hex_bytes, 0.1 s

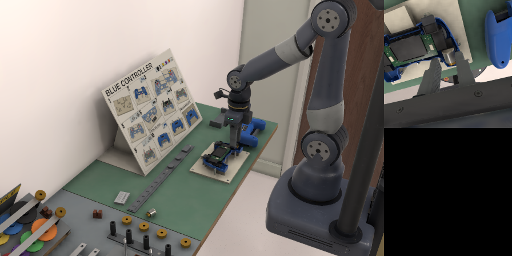R 171 793 1262, 0 100 0, 46 0 89, 25. Base. Camera 858, 2 51 86, 100 -4 0

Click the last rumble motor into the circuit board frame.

8266FE7C0801802941C6A800800800
